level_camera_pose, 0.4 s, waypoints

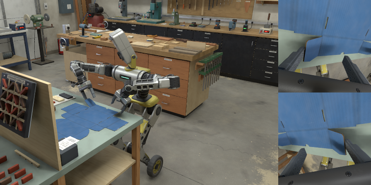R -366 782 1824, 41 86 -29, -70 50 51, 90. L -147 782 1664, -40 87 28, -70 -49 51, 89. Base. Camera 1650, 0 37 93, 100 -1 0
R408695706541586471430550551090 L463696666460587528430451551089 B500500500

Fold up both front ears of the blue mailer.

R418692699544584469431554549056 L453692673457584531431446549056
